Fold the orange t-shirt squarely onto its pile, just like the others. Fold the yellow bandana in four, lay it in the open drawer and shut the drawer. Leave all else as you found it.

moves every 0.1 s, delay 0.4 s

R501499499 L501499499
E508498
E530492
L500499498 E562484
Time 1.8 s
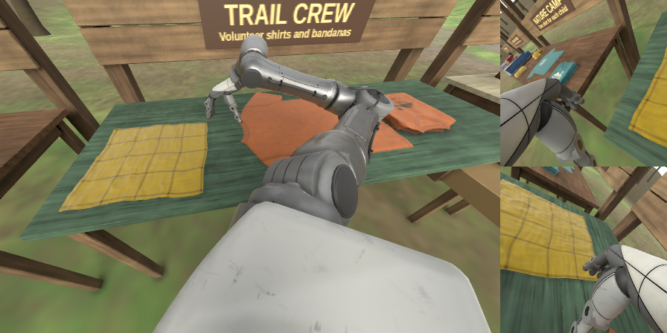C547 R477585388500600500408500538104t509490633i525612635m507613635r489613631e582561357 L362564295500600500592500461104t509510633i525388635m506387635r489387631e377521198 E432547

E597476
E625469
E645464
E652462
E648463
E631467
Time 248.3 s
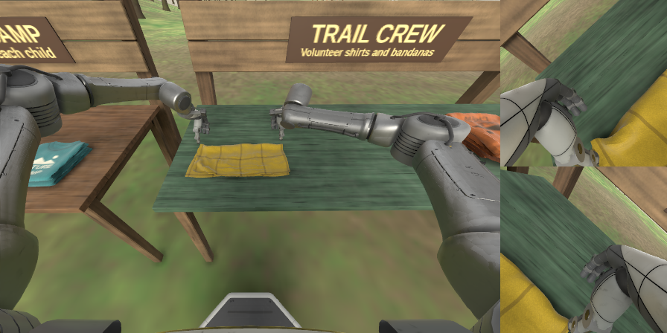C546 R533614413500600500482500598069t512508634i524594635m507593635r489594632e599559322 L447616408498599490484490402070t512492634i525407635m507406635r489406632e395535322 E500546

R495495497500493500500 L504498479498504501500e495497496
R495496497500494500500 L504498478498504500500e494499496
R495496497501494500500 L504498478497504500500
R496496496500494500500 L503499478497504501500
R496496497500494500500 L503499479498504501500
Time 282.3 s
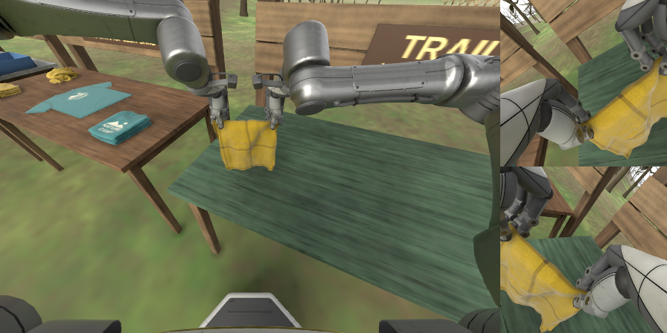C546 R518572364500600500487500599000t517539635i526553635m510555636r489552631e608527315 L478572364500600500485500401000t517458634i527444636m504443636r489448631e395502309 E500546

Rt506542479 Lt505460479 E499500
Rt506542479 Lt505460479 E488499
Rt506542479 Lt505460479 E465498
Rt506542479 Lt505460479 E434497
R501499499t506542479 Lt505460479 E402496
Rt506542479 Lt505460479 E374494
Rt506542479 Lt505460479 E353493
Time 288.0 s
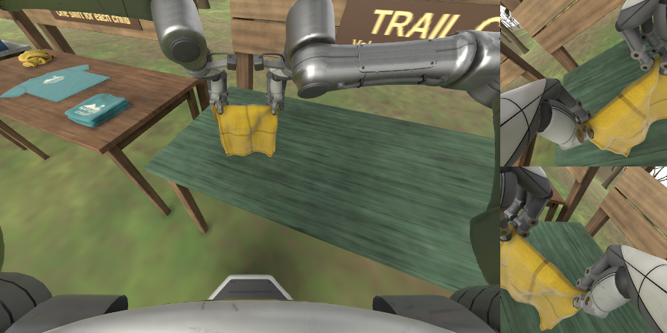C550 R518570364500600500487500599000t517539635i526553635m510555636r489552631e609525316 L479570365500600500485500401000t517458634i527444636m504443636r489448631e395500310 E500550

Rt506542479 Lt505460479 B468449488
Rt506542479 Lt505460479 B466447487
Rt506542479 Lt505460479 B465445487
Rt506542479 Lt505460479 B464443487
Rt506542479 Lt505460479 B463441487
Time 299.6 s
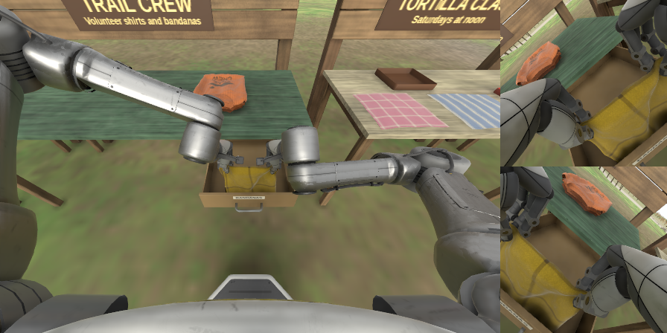C550 R519616343500600499486501599000t517539635i526553635m510555637r489552631e610582310 L480616344500600499486499401000t517458634i527444636m504443636r489448631e402521324 E500550

R500511514499500500500t506542479 L499511514499500500500t505461479
R501512513499500500500t506542479 L500511513t505461479
R500512512499500500500t506542479 L500512512499500500500t505461479e502507503
R500512512499500500500t506542479e498500501 L500512512498501500500t505461479e503507503
R500512512498500500500t506542479 L499511512t505461479e503508503
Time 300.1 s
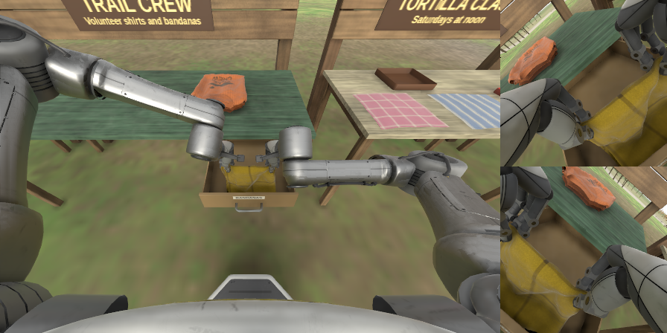C550 R520623350500600497486503599000t517539635i526553635m510555637r489552631e610584310 L480623351499600496486496401000t517458634i527444636m504443636r489448631e403526325 E500550

R501511512t506542479 L499511512499500499500t505461479e503510503
R501512512499500500500t506542479 L499512512499500499500t505461479
R500511512499500500500t506542479 L499511512498500500500t505461479
R500512513498500500500t506542479 L499511512498500500500t505461479
R501512513t506542479 L499512513t505461479
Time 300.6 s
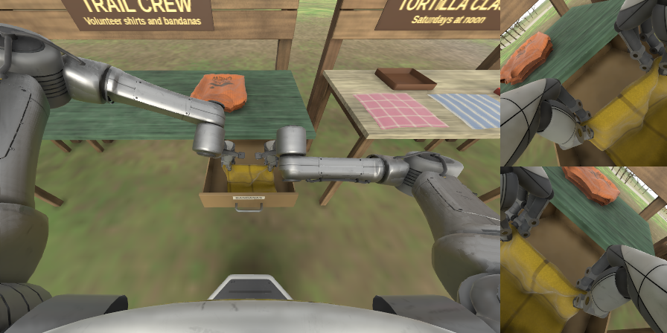C550 R519629356500600494486506599000t517539635i526553635m510555637r489552631e609585310 L480629357499600494485494401000t517458634i527444636m504443636r489448631e404529326 E500550

R501511513499500500500t506542479 L500512513499500500500t505461479
R500511512498500500500t506542479 L499512512498500500500t505461479
R500511512t506542479 L499511512t505461479
R500511513499500500500t506542479 L499511513499500500500t505461479
R501511513499500500500t506542479 L500511513499500500500t505461479
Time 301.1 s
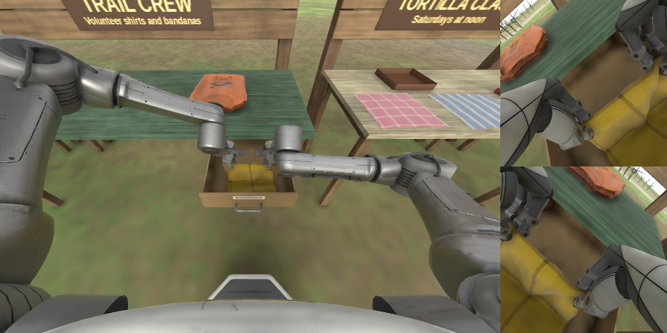C550 R520636364500600491486509599000t517539635i526553635m510555637r489552631e607587310 L481636364499600490486490401000t517458634i527444636m504443636r489448631e406534328 E500550

R501512513498500500500t506542479 L500511512498500500500t505461479
R501512513t506542479 L499511512t505461479
R500511513499500500500t506542479 L499511513499500499500t505461479
R500511512499500500500t506542479 L499511513499500499500t505461479
R500511512499500500500t506542479 L499512512499500500500t505461479
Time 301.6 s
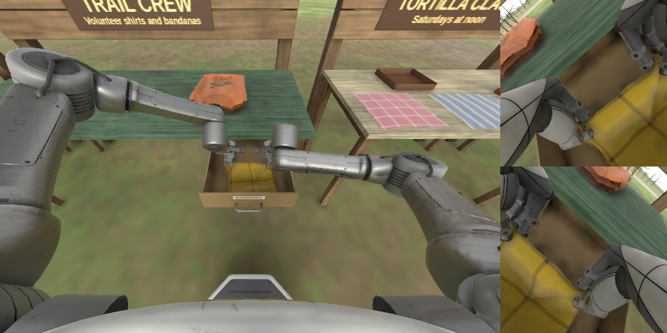C550 R520642370500599487486513598000t517539635i526553635m510555637r489552631e604588312 L481642371499599487486487402000t517458634i527444636m504443636r489448631e409539330 E500550

R501511512499500500500t506542479 L499512512499500500500t505461479
R501511511499500500500t506542479 L500510511499500500500t505461479
R501510509499500500500t506542479 L500509509499500500500t505461479
R500507507t506542479 L499507507t505461479
R500504505t506542479e496498503 L499505505t505461479
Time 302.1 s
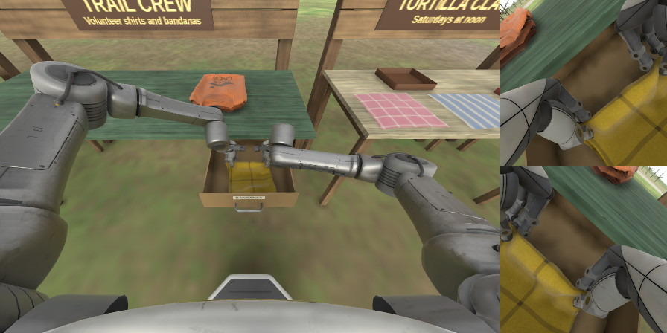C550 R520648377500599485486515598000t517539635i526553635m510555637r489552631e600590313 L481648377499599484486484402000t517458634i527444636m504443636r489448631e411545331 E500550

R501502502500500500500t506542479 L500502502500500500500t505461479
Rt506542479 Lt505461479
Rt506542479 Lt505461479
R501499500t506542479 Lt505461479
Rt506541479i493478489m496486492 L499499499t505461479m502513493
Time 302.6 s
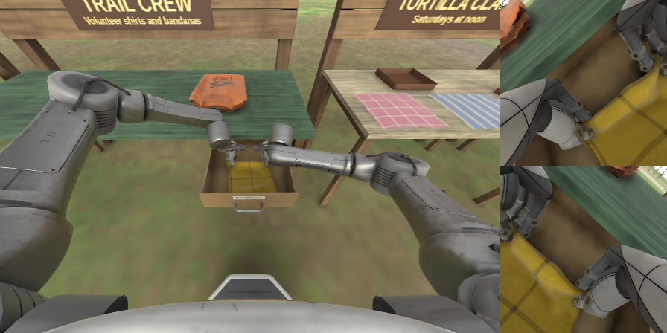C550 R520652380500599483486517598000t517539635i526553635m510555637r489552631e598590314 L481652381499598483486483402000t517458634i527444636m504443636r489448631e413548331 E500550

Rt503530487i496488494m497494495r500507501 Lt503473487i495513494m502506496r500493501
R500499500t499503497i500513502m499513500r500522502 L499499500t499501498i499491500m502487500r500481502
R501499501t497480500i501529501m502525501r500535502 L499499501t496523500i499479500m501478500r500472501
R500499501t495472500i501531500m500528499r500525500 Lt495530501i500476500m501473500r500473499
R500499501i498521498m500518498r500511498 L501499500t496525501i499479499m500483500
Rt498490499i498508498r500504498 L501499500t498510500
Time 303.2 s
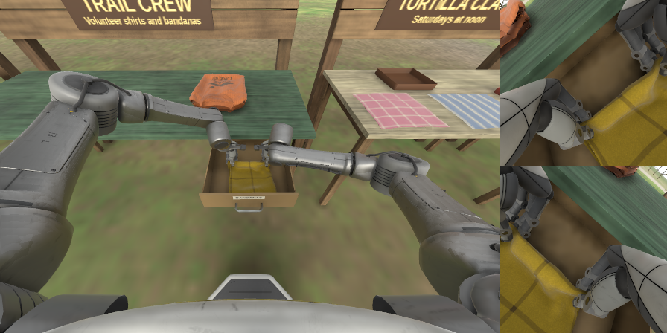C550 R520652381500599483486517598000t517539635i526553636m505556637r489553631e598590314 L481652381499598483486483402000t517458634i527443636m506442636r489447631e413548331 E500550

R500498501t500498500r500502499 L500498501
hold
L500499501
R500499500
R500499501 L500499500
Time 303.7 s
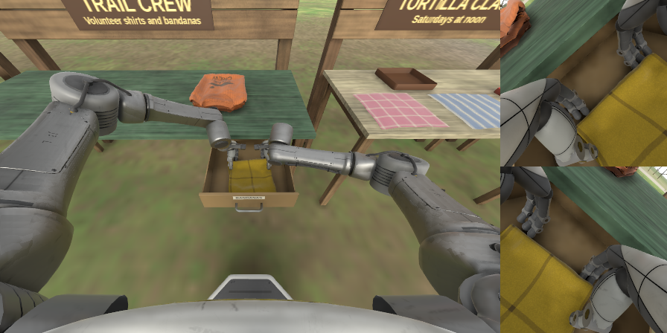C550 R520652381500599483486517598055t513515634i525586635m507586635r489585632e598590314 L481652382499598483486483403054t513485634i525415636m506414636r489414631e414549331 E500550

R500499501i500500501 L500498500
R500499501 L500498501
hold
R500498501 L500499500
L500499500
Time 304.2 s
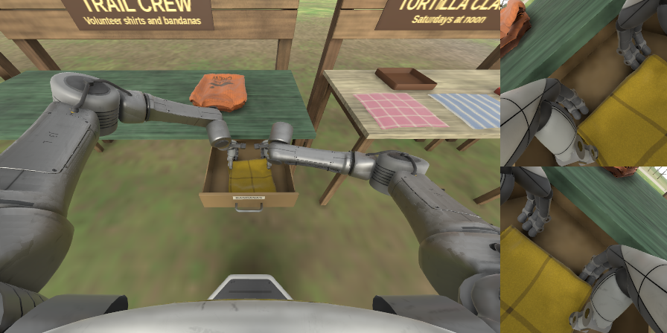C550 R520652382500599483486517598055t513515634i525586635m507586635r489587631e597590314 L481652383499598483486483403055t513485634i525414635m506414636r489413631e414549331 E500550

R500499501 L500499501
hold
R500499501 L500499500
L500499500
R499498500 L500499500
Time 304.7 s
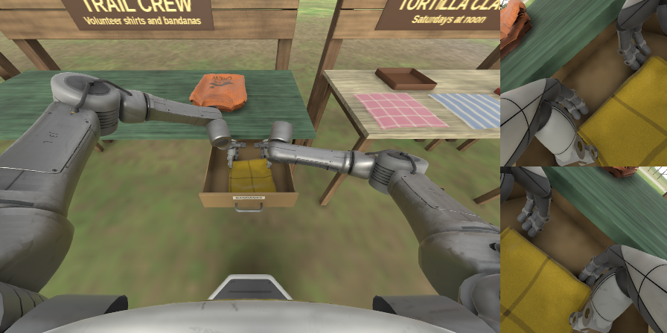C550 R520652383500599483486517598055t513515634i525586636m507586635r489587631e597589315 L481652383499598483486483403055t513485634i525414635m506414636r489413631e414549331 E500550

hold
hold
hold
hold
hold
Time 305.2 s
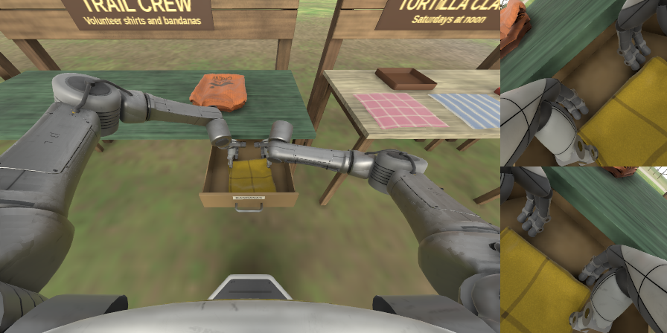C550 R520652384500599483486517598055t513515634i525586636m507586635r489587631e596589315 L481652384499598483486483403055t513485634i525414635m506414636r489413631e414549331 E500550

L499498499
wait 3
R499495499 L500495499
R499491498 L500491498
R500485497 L500485496
R500480495 L500481494
R500477493501500500500 L499477493501500500500
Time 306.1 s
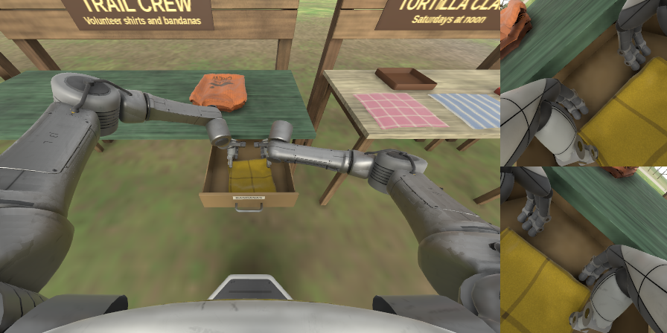C550 R520651384500599483486517598055t513515634i525586636m507586635r489587631e596589315 L480651384499598483486483403055t513485634i525414635m506414636r489413631e414549331 E500550

R501477490502501500500 L498475490502500500500
R500476487502501500500 L497475487502500500500
R500476485503501499500 L496476485503499500500e492478495
R500478483503501499500 L494477483503499500500e493479495
R501479481503501500500 L493477482503500500500e489482493
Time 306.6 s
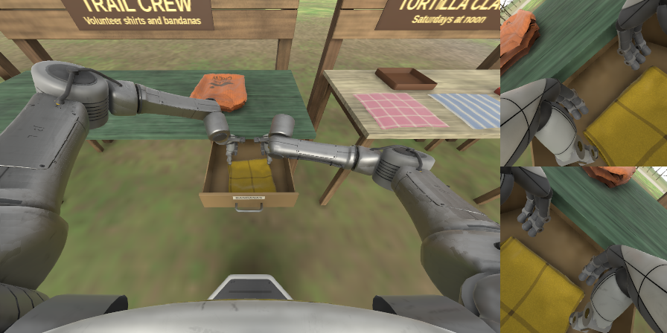C550 R520642381500599485487515598055t513515634i525586636m507586635r489587631e599586315 L480641382499599484486484402055t513485634i525414635m506414636r489413631e411541330 E500550

R501480480503500500500 L492478481503500501500
R501481480503500499500e507492499 L491478481503499501500
R501482480502501499500 L490479481503499500500
R501483481502501500500 L490479482503500500500
R500486481502501500500 L490480483502500501500
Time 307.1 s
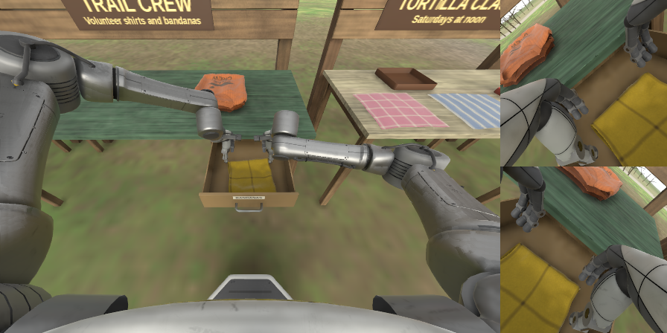C550 R520630373500600491488509599055t513515634i525586636m507586635r489587631e604583314 L477629374500600491487491401055t513485634i525414635m506414636r489413631e404530327 E500550

R501487482502501500500 L490480484501499501500
R502488482 L490481484501498500500
R502487482501501500500 L488481484
R502488482 L487480485500498500500
R502489482 L486481485500498500500
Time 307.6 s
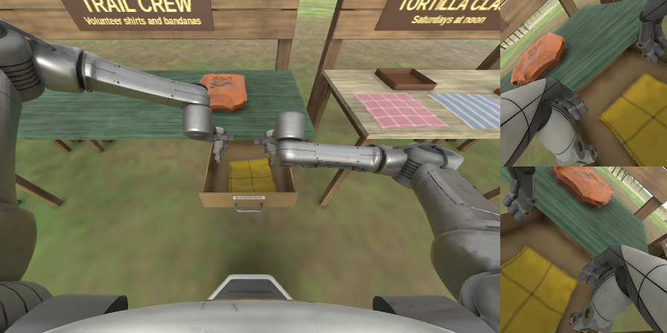C550 R520623364500600495490505599055t513515634i525586636m507586635r489587631e607581313 L472620366499600495488495401055t513485634i525414635m506414636r489413631e398523322 E500550

R503489481500501499500 L485481485501498500500
R503489481501501500500e505495499 L485482485
R503490481501501500500 L483482485501498501500
R504491481501501500500 L483482485
R504492481 L482483486501498500500
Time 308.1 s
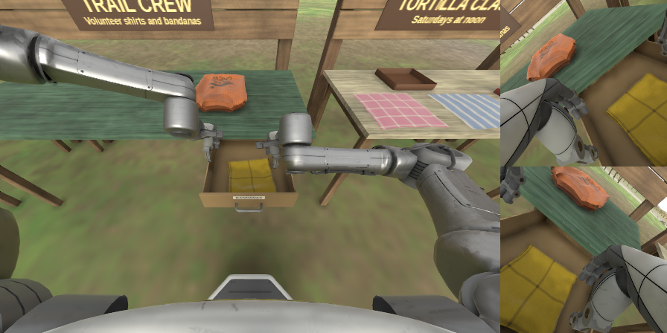C550 R521617354500600497492503600055t513515634i525586636m507586635r489587631e610580312 L465609358500600497492497400055t513485634i525414635m506414636r489413631e389515314 E500550

R504493482501501500500 L482484486
R503495483 L483485487500498500500
R503496485500501499500 L485487489
R503497489500501499500 L488490492500499500500
R502498492 L492493494e495495491
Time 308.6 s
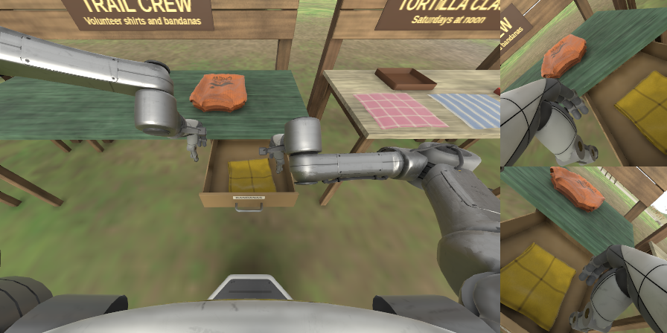C550 R523612345500600500493500600055t513515634i525586636m507586635r489587631e612579310 L455601351500600499495499400055t513485634i525414635m506414636r489413631e379510303 E500550

R502499495 L496496496
hold
hold
hold
hold
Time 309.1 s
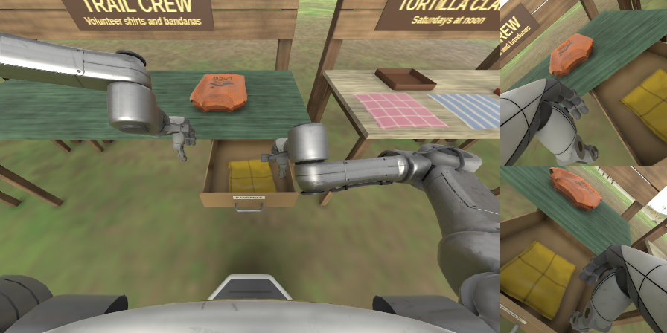C550 R524611340500600500495500600055t513515634i525586636m507586635r489587631e613579310 L450596348500600500496500400055t513485634i525414635m506414636r489413631e374508297 E500550

B494505500
R500499499 B482513500
L499498497501500500500 B470522500
R496496495501500500500 B460528501
L497498496 B454533501
B451535501
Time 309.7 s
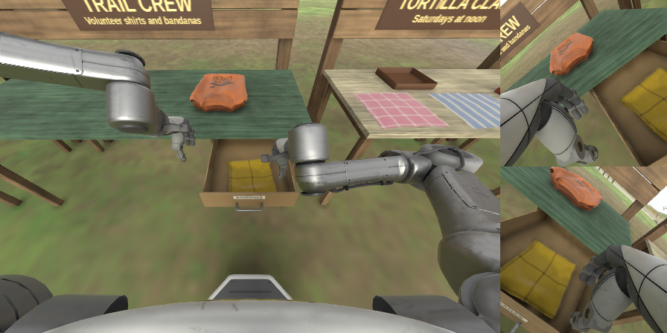C550 R524612339500600499495501600055t513515634i525586636m507586635r489587631e612579308 L449597347500600499496499400055t513485634i525414635m506414636r489413631e372508295 E500550

B452535500
B457530501
B466525501
B477517501
R503501501 B489508500
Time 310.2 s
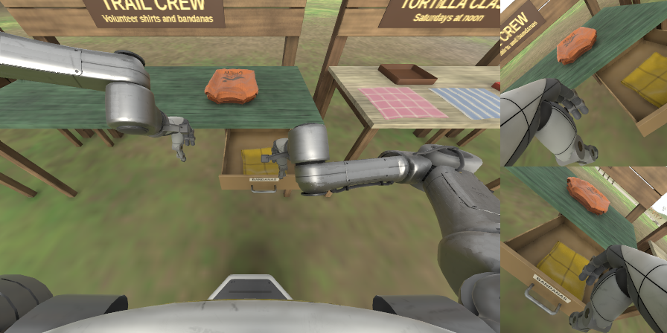C550 R524611340500600500495500600055t513515634i525586636m507586635r489587631e615579313 L450596348500600500496500400055t513485634i525414635m506414636r489413631e376508299 E500550

hold
hold
hold
hold
hold
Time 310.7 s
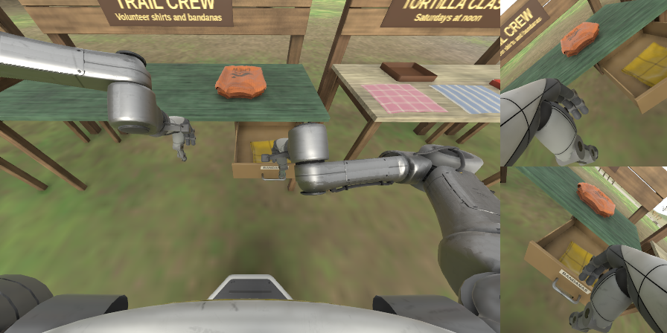C550 R525611341500600500495500600055t513515634i525586636m507586635r489587631e614579311 L450597349501600500496500400055t513485634i525414635m506414636r489413631e375508298 E500550

hold
hold
hold
R500503499e500504500 L500503499e501505501
R500510498e500512500 L500510498e501512501
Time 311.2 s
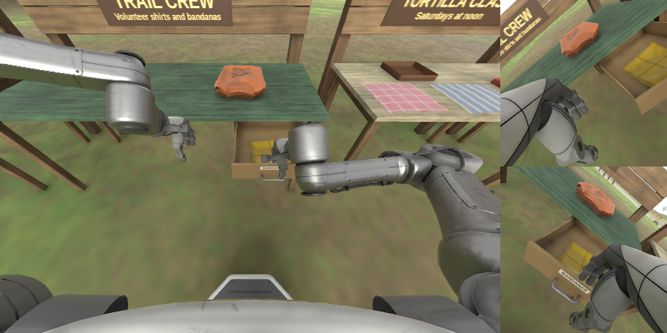C550 R525611340500600500495500600055t513515634i525586636m507586635r489587631e613579310 L450596348500600500496500400055t513485634i525414635m506414636r489413631e374508297 E500550

R500519499e500520499 L500519498e501520502
R501525500e501524498 L501525499e501524504
R501526500e501524498 L501525500e501524504
R501521499e500522499 L500521499e501522502
R500518498e500520500 L500518499e501520501
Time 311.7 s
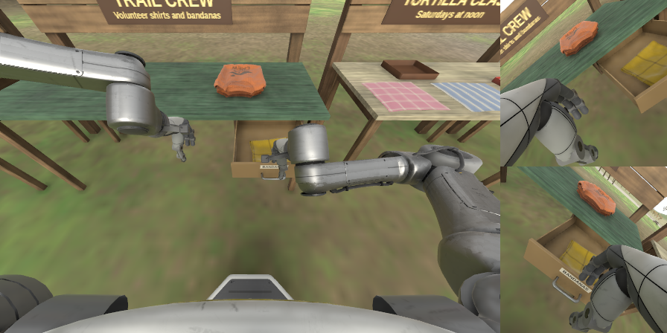C550 R524612340500600500495500600055t513515634i525586636m507586635r489587631e613580310 L450597348500600500496500400055t513485634i525414635m506414636r489413631e374508297 E500550

R500519498e500520500 L500519499e501521501
R500518499e500519501 L501518499e501521501
R500513500e500516502 L501513499e500518498
hold
L500500499
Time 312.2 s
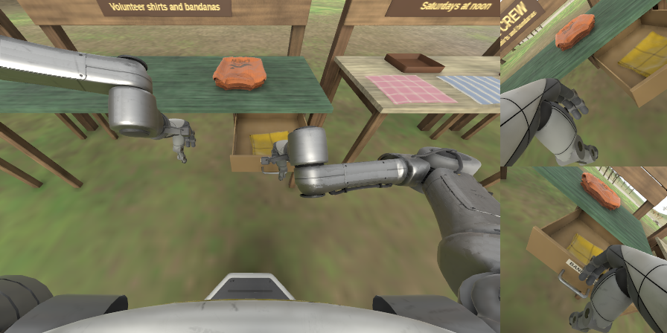C550 R524613340500600500495500600055t513515634i525586636m507586635r489587631e613580309 L450598348500600500496500400055t513485634i525414635m506414636r489413631e374508297 E500550

hold
hold
hold
R500502498t500503500i500497499m500498500r500498500
R500505497501500500500t501505500i500495499m500496500r500495500
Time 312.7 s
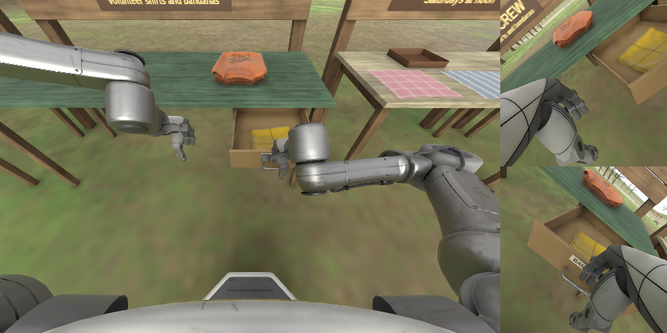C550 R524611340500600500495500600055t513515634i525586636m507586635r489587631e613579310 L450596348500600500496500400055t513485634i525414635m506414636r489413631e374508297 E500550

R500508496t501505500i500495500r500495500
R500511496501501500500t501504500i500496500m500496500r500495500
R500514495502501500500t501504500i500496500m500496500r500495500
R500515495502501500500t501504500i500495500m500496500r500495500
R500516495502501501500t501504500m500496500r500495500
R500517496502501500500t501504500i500496500m500496500r500495500
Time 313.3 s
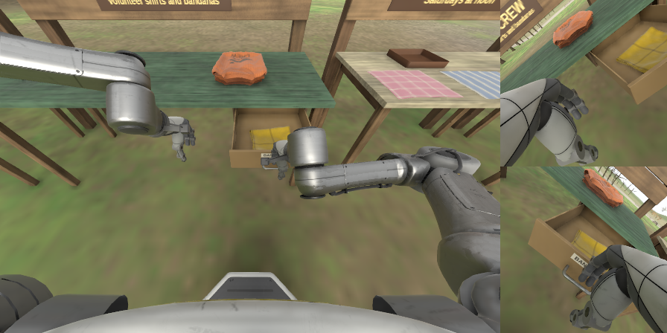C550 R524614339500600501495499600046t514520634i525581635m507583635r489582631e613582309 L450596348500600500496500400055t513485634i525414635m506414636r489413631e374508297 E500550

R500516497502501500500t501504500i500496500m500496500r500495500
R500516498502501500500t501504500i500496500m500496500r500495500
R500516498502501500500t501504500i500496500m500496500r500495500
R500516498502501500500t501504500i500496500m500496500r500495500e500509495
R500516498503501500500t501504500i500496500m500496500r500495500e500508495
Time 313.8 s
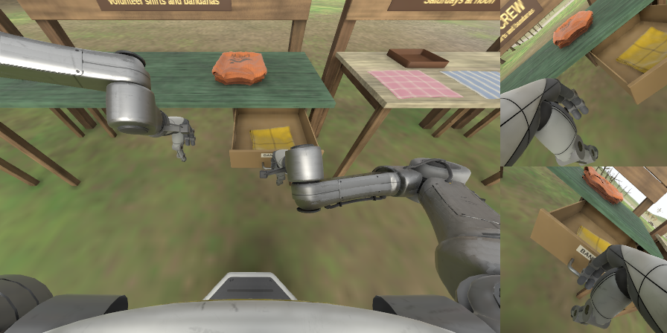C550 R524622338500600504497496600034t514526634i525575635m507576635r489574631e612589306 L450596348500600500496500400055t513485634i525414635m506414636r489413631e374508297 E500550

R500516499504501500500t501504500i500496500m500496500r500495500
R500516500505501501500i500496500m500496500r500495500
R500516501505501501500t501504500i500496500m500496500r500495500
R500516501505501500500i500495500m500496500
R501516502505501500500t501504500i500495500m500496500
